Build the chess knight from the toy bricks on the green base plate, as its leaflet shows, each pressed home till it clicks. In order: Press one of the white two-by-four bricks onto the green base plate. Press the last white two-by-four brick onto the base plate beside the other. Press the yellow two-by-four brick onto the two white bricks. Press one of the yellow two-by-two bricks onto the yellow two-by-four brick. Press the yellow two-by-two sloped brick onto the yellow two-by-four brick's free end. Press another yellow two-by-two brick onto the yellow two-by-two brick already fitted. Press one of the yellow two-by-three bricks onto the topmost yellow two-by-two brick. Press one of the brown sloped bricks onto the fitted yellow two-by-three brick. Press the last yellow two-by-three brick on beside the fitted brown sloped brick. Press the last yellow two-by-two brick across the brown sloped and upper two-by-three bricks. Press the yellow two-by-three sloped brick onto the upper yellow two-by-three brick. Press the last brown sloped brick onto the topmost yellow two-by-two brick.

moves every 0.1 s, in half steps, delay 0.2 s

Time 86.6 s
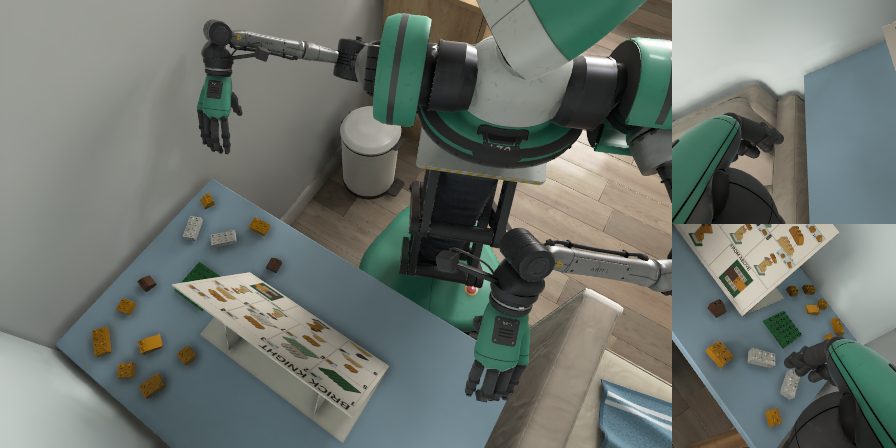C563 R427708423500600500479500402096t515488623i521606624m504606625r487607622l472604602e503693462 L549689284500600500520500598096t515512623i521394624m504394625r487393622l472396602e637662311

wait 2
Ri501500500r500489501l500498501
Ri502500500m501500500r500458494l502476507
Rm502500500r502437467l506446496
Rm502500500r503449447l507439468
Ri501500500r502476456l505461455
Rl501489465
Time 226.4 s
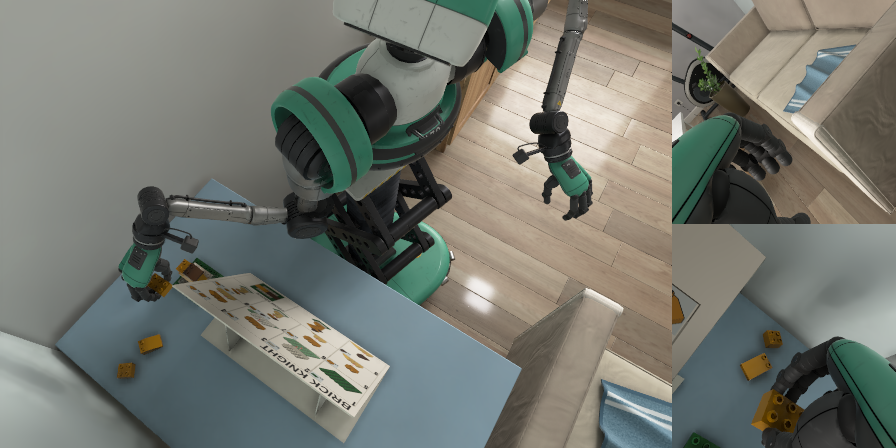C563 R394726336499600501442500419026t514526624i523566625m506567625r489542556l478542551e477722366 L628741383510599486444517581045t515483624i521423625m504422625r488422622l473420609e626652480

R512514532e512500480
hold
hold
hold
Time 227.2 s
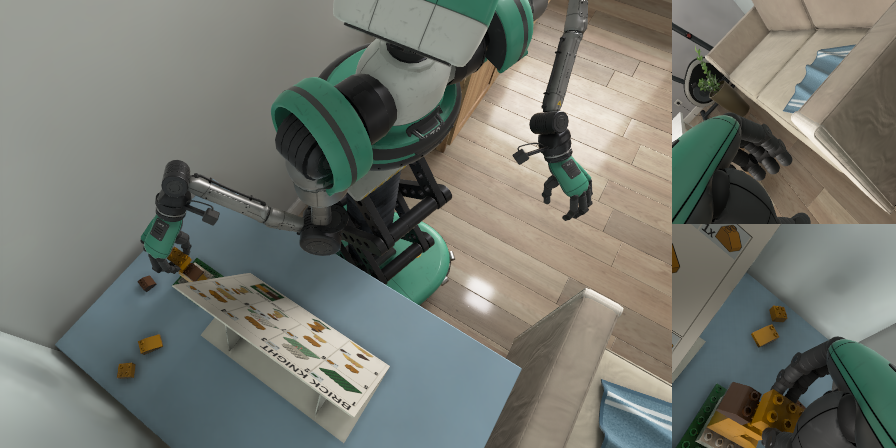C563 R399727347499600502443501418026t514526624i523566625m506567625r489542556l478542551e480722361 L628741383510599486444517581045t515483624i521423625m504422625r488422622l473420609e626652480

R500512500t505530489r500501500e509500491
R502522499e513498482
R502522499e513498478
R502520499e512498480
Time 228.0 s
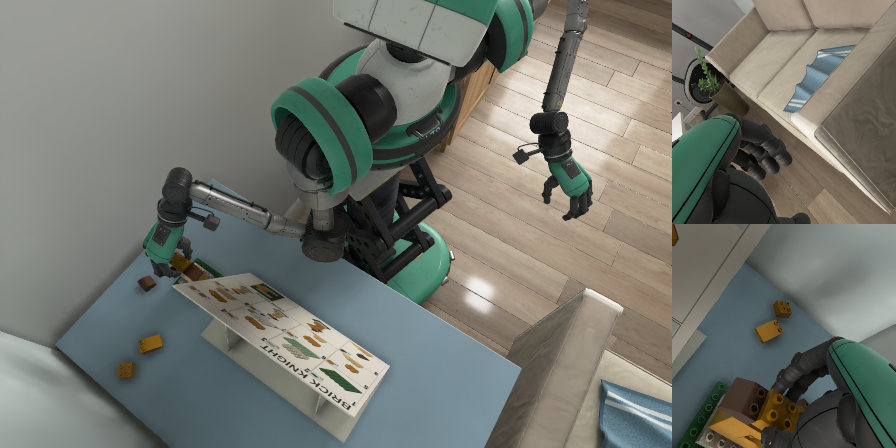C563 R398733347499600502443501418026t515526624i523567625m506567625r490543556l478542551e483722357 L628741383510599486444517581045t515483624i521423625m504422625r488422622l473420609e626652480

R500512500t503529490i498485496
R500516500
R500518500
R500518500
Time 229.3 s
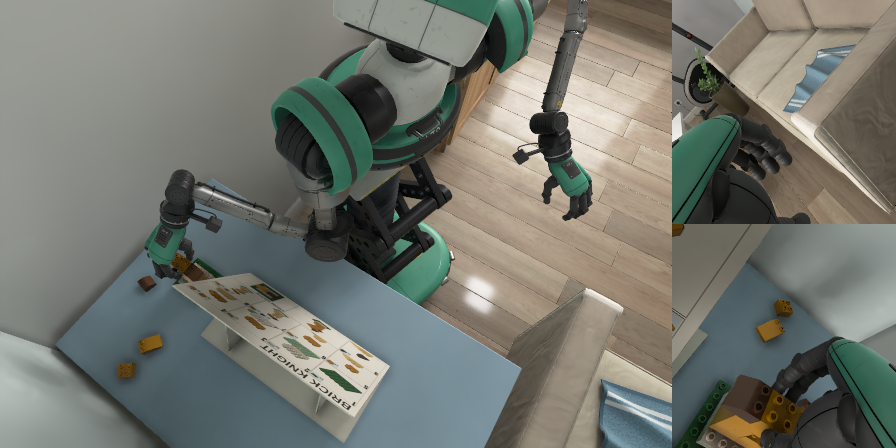C563 R399734346498600502442500418030t515523624i523568626m506568625r490543556l478542551e485722357 L628741383510599486444517581045t515483624i521423625m504422625r488422622l473420609e626652480

Rt500492500i500508500m500508500r500498503l500499503
R500496500t500493500r500497504
R500476500t500496500r500498507l501498506
R497450495i500501499m500501500l501499503
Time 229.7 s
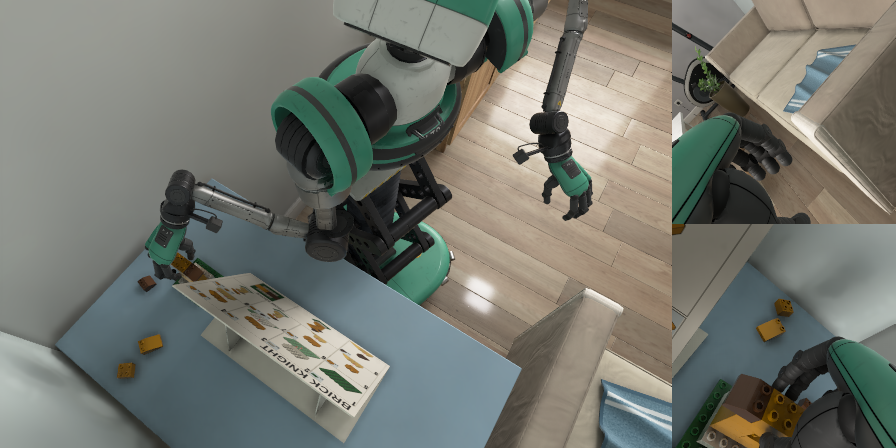C563 R399734346498600502442500418043t515517624i523575626m506575625r490541559l478541553e485722357 L628741383510599486444517581045t515483624i521423625m504422625r488422622l473420609e626652480

R486424476500492500500i500501499m500501500r500500504l500500503e438498489
R472412449500484500500l500500502
R459426422499476498500i500501500r500500502
R449456403499470498500r500500502e406482509
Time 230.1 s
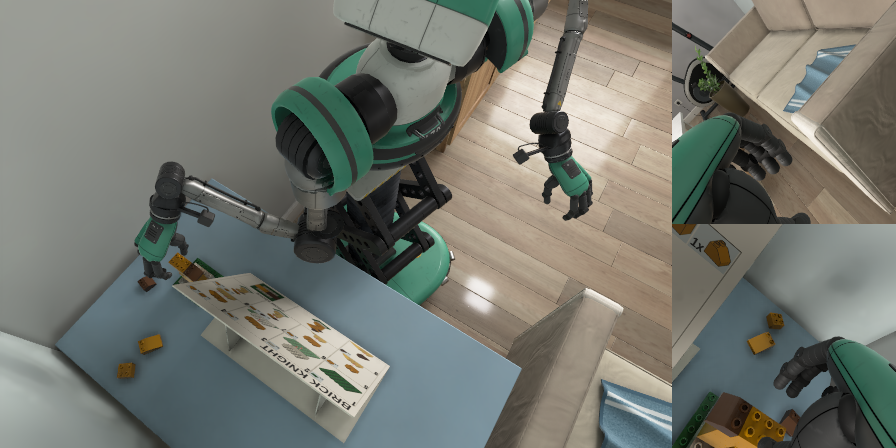C563 R396720341497600502447500415045t515517624i523577625m506577625r490540564l478540557e473721355 L628741383510599486444517581045t515483624i521423625m504422625r488422622l473420609e626652480

R441500397497466499500l501500501e422484537
R440542403497464499500e437484548
R442570413497464499500e450482525
R445582418497464499500l500499501
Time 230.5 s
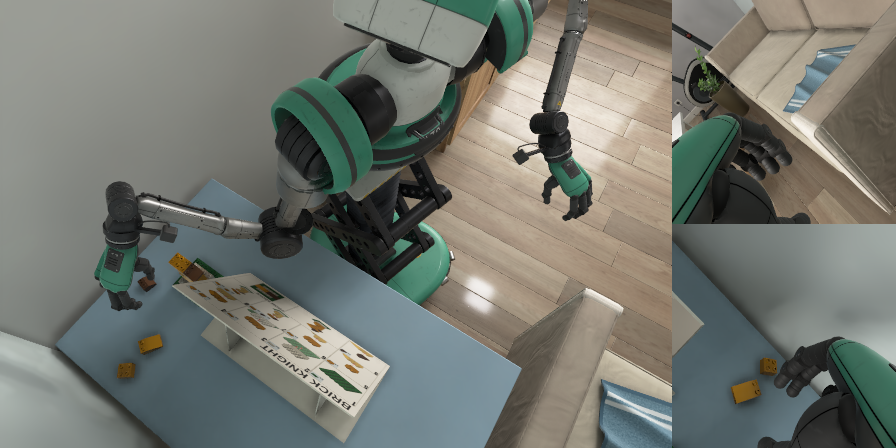C563 R384719321499600502470501405046t515517624i523577625m506577625r490540566l479540559e455717361 L628741383510599486444517581045t515483624i521423625m504422625r488422622l473420609e626652480

R447588417496466500500
R446588420496468500500
R448584423496470502500
R451574426496476502500
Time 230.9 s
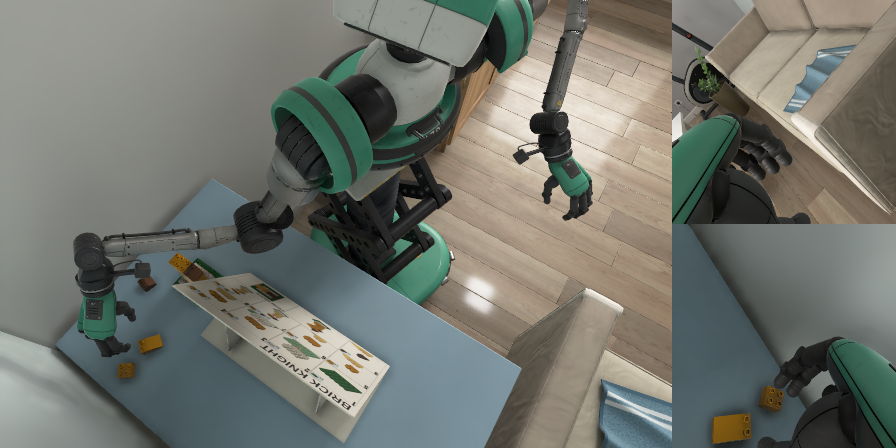C563 R373737303501600501495501400046t515517624i523577625m506577625r490540566l478539560e444711358 L628741383510599486444517581045t515483624i521423625m504422625r488422622l473420609e626652480

R463554440498484501500
R477534458499492503500
R487516479
hold
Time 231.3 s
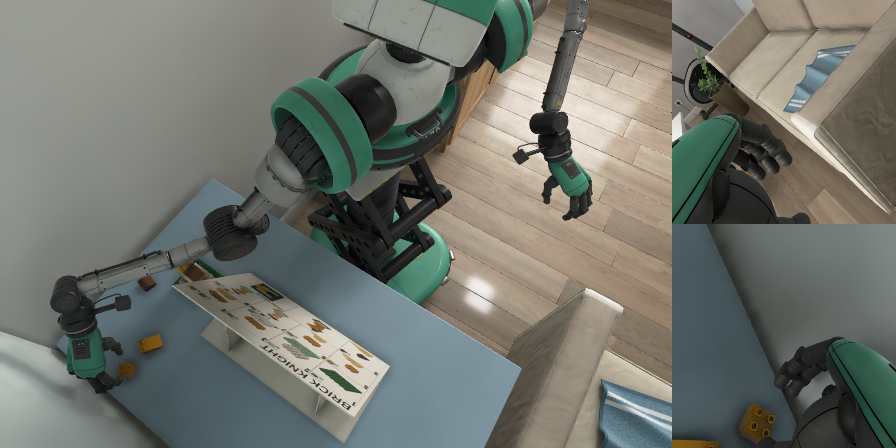C563 R365748291501600501508501400046t515517624i523577625m506577625r490540566l478539560e433702350 L628741383510599486444517581045t515483624i521423625m504422625r488422622l473420609e626652480

hold
R500502500498500501500
hold
hold
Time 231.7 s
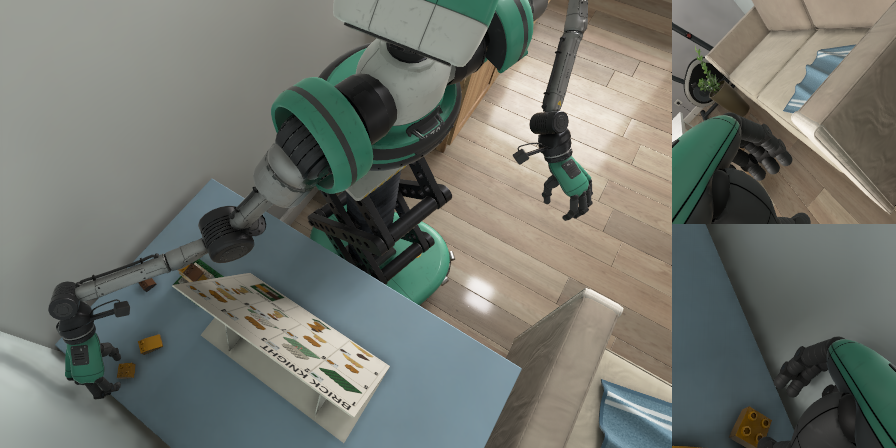C563 R364749290500600500508500400046t515517624i523577625m506577625r490540566l478539560e433702350 L628741383510599486444517581045t515483624i521423625m504422625r488422622l473420609e626652480

R499524507
R498546514t500503500i500498500m500497500
R499554512t500508500i500492500m500492500
R500546504t500512500i500489500m500488500
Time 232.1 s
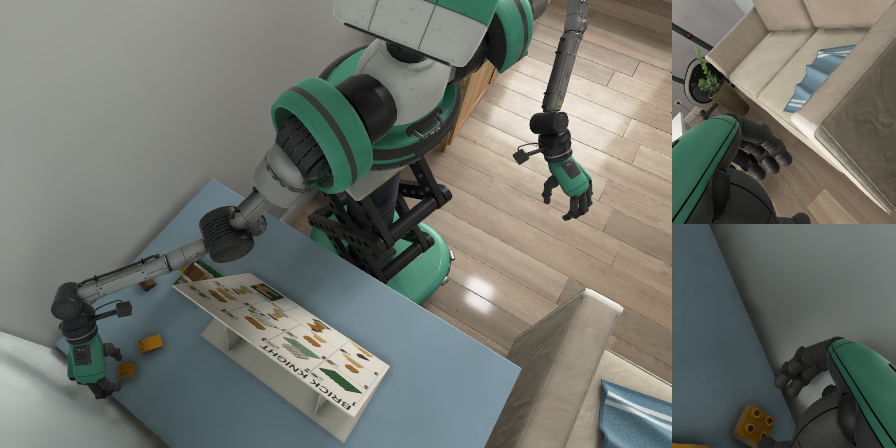C563 R364754291500600500508500400045t515517624i523577625m506577625r490540566l478539560e433702350 L628741383510599486444517581045t515483624i521423625m504422625r488422622l473420609e626652480

R500528500t500511500i500489500m500488500
Rt500503499i500499500m500498499
Rt501513496i499496498m500496497r500500498l501501498
Rt503525492i499491497m499491495r500500497
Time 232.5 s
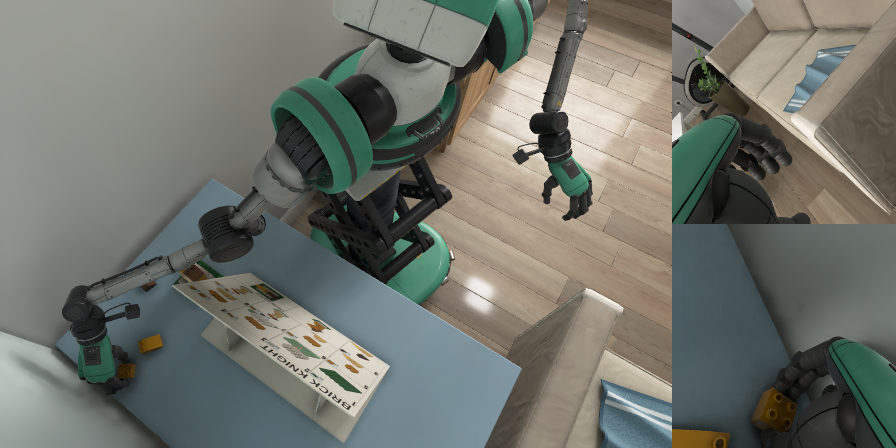C563 R364760292500600500508500400029t515524625i524568626m506567626r490540566l478539560e433702350 L628741383510599486444517581045t515483624i521423625m504422625r488422622l473420609e626652480

Rt503528490i499487496m499487495l501500497
Rt503526491r500500497l501500497
R500498500t503527490i498486496m500485495r500500497
R500484500l500500498
